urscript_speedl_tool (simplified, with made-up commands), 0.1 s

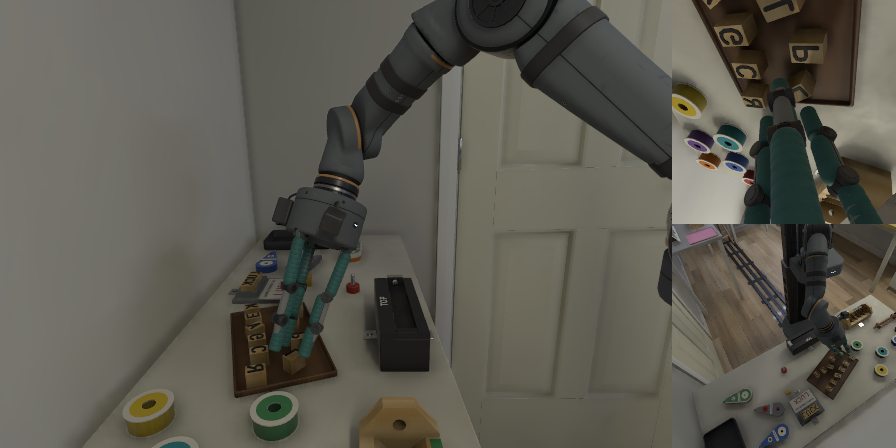R -71 272 452, -32 88 -35, 59 47 66, 31. Base. Camera 320, -1 25 97, 100 4 0

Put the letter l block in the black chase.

speedl(in_tool([0.004, 0.019, 0.042, 0.00, 0.00, 0.00]), a=5)
rq_move(194)
set_base([0.000, 0.000, 0.00])
